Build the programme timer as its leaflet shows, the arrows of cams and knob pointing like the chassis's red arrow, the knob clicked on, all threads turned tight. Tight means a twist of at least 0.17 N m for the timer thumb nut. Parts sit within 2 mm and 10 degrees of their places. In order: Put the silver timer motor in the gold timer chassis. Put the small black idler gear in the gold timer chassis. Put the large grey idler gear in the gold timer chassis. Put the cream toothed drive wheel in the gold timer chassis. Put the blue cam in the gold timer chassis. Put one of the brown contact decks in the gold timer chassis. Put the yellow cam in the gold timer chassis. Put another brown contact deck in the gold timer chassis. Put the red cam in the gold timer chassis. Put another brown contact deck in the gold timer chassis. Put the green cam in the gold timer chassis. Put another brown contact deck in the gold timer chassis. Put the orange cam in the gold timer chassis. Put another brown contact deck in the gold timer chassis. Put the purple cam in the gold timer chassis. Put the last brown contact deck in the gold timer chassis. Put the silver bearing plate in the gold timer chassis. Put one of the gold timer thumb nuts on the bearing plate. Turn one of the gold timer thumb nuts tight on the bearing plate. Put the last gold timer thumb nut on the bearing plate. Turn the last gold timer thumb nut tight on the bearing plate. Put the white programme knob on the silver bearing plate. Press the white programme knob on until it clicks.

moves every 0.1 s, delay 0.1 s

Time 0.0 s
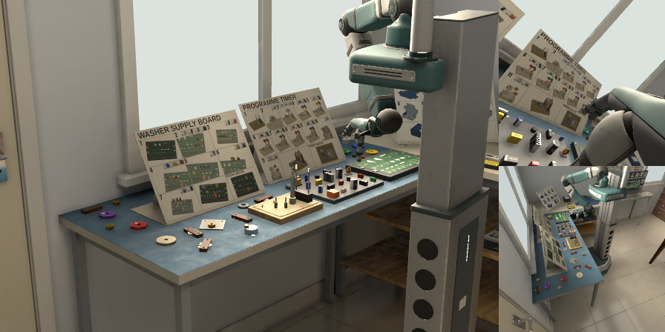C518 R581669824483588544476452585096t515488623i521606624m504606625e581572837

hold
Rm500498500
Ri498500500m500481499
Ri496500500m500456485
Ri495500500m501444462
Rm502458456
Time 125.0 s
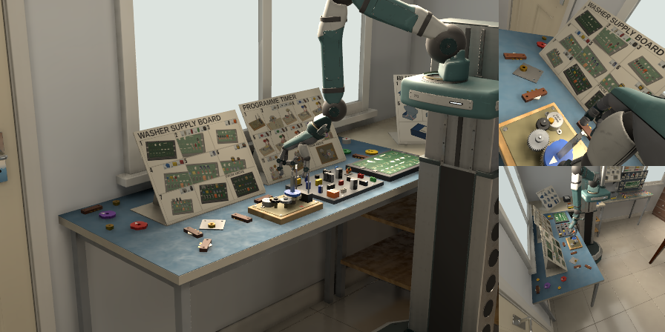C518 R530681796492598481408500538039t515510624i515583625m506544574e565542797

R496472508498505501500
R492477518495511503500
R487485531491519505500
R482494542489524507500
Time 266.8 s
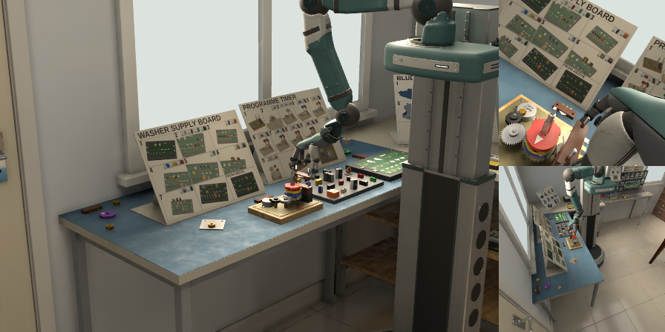C518 R539686804480596481429499571044t515506624i515584625m507545563e546553808

R501511500
R500506500
hold
hold
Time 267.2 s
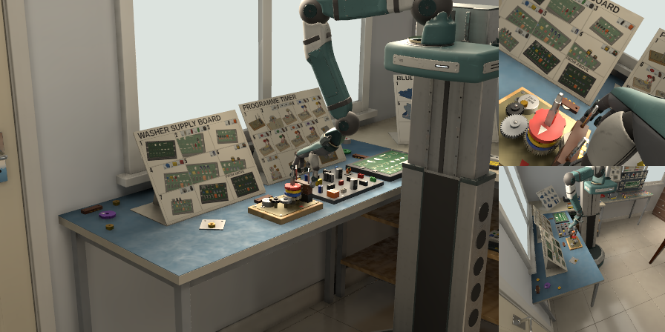C518 R539691803480596481429499571044t515506624i515584625m507545563e547558807

Rt501508500i500493500
Rt500503500i500498500
Rt500499500i500501500
Rt500497500i500503500
Rt500495500i500505500
Rt500494500i500508500m500499505
Rt500497500i500505500m500498507
Rm500499509
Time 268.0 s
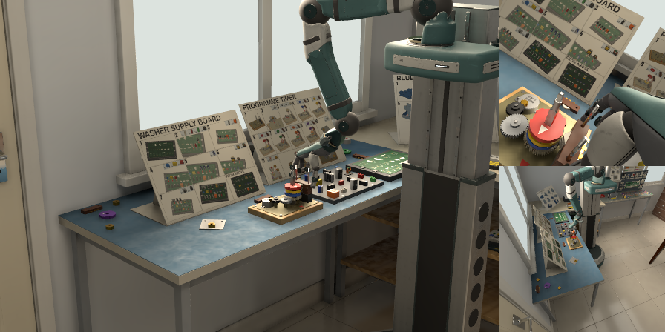C518 R539692803480596481429499571051t515501624i515590626m507544564e547558807

R500498501t500501500
R500490501m500501504
R500482500
R500477499
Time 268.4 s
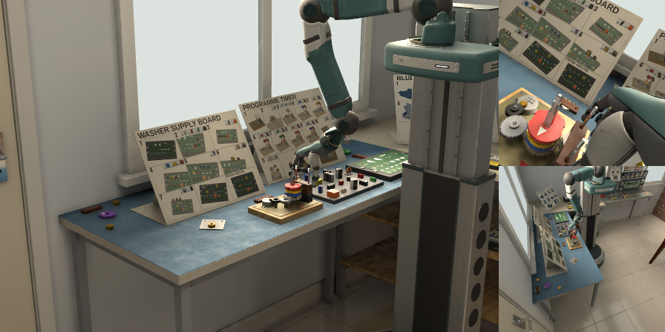C518 R539690804480596481429499571052t515501624i515593626m507543573e546557808

R500475500
R500475500m500500501
R500476503500500500500
R498479513501502499500
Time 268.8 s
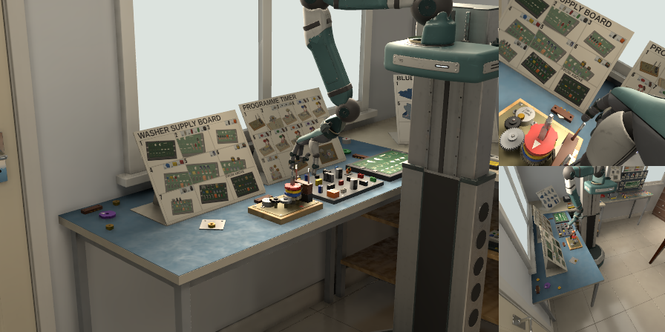C518 R539678804480596481429499571052t515501624i515593626m507544574e547544808

R496485526502504498500
R494500541502506497500
R492514553503507497500
R492521557503506496500
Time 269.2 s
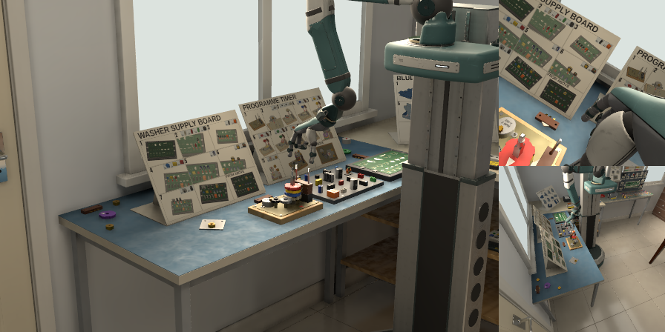C518 R537674814482597484433499574052t515501624i515593626m507544574e551538814

R493521554503505496500
R496516542502504497500
R498511528502502498500
R499505516
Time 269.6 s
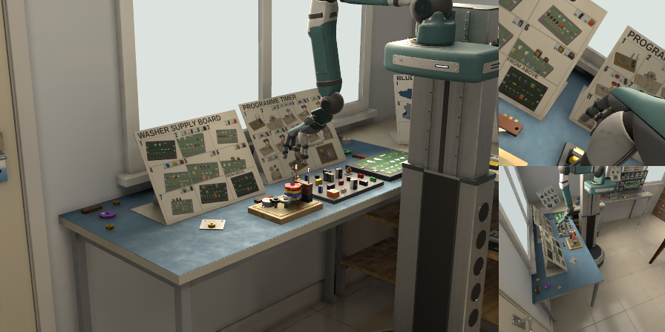C518 R534683835486598488439500579052t515501624i515593626m507544574e557543824

hold
hold
hold
B499500500
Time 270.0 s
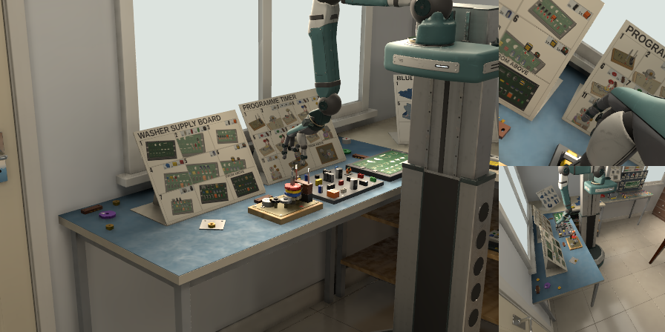C518 R534684839486599490439500579052t515501624i515593626m507544574e559545826

B492500500
B478500500
B462500500
B450500501
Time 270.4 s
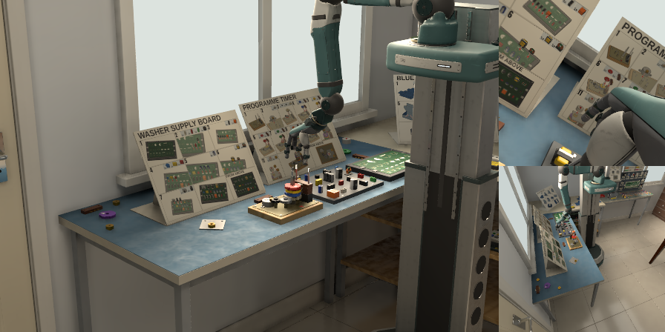C518 R537684843487599490439500579052t515501624i515593626m507544574e561545829

B444500501
B443500501
B446500500
B456500500
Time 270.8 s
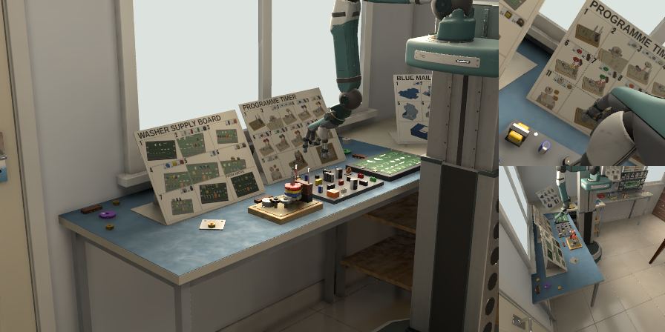C518 R555684860486599490439500579052t515501624i515593626m507544574e578545845

B468500500
B484500500
B496500493
B501500478
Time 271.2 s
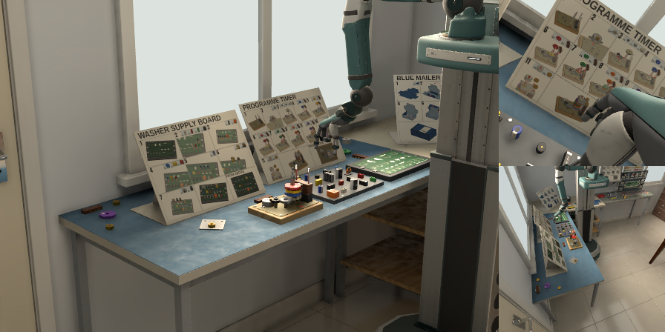C518 R563684868486599490439500579052t515501624i515593626m507544574e588545854

R500500500 B501500460
R502500502 B500500446
B500500438
R500500500500501500500 B500500439
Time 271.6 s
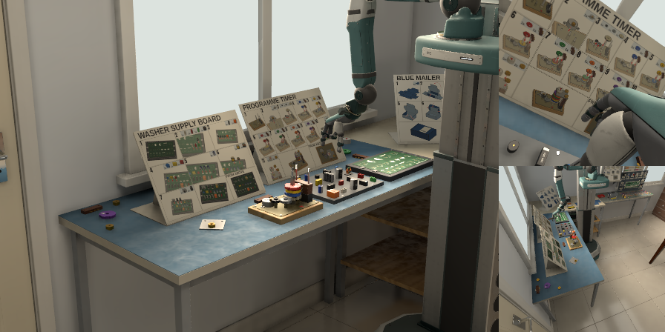C518 R571684880485599492450500586052t515501624i515593626m507544574e593545862

B500500448
R500500500500500500500 B500500464
B500500482
hold
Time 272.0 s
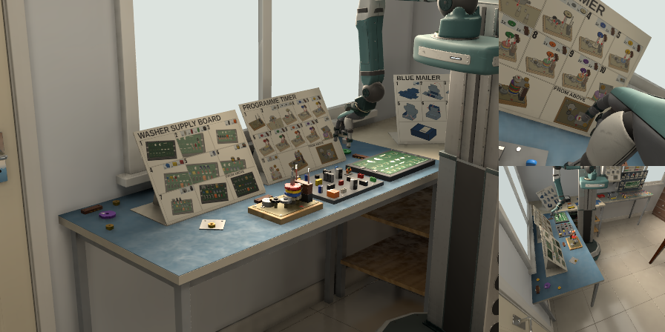C518 R581684892484599494462500593052t515501624i515593626m507544574e601545872

R499500499
hold
hold
hold
